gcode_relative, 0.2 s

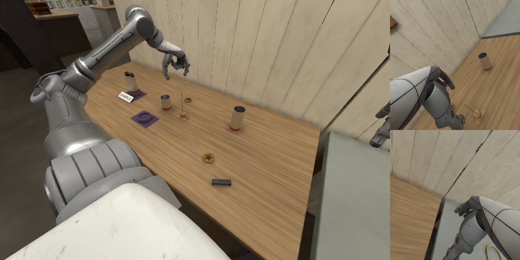R 559 -29 331, 0 0 -100, 100 -7 0, 104, tips 9 -10 133, 25 112 135, 7 113 135, -11 113 131. L 463 589 264, 1 0 -100, -98 21 -1, 43, tips 12 -9 132, 16 -89 131, 6 -47 81, -11 -44 72. Base. Camera 108 63 545, 47 54 -70, 75 -66 0

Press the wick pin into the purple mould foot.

T1 G91 G1 X0.2 Y-7.4 Z0.3
T2 G91 G1 X16.5 Y6.7 Z-31.7 A-0.2 B-0.6 C-4.8 S31.9
T2 M100 (thumb) 2.2 -7.1 -6.9
T2 M100 (index) 0.2 1.7 -1.5
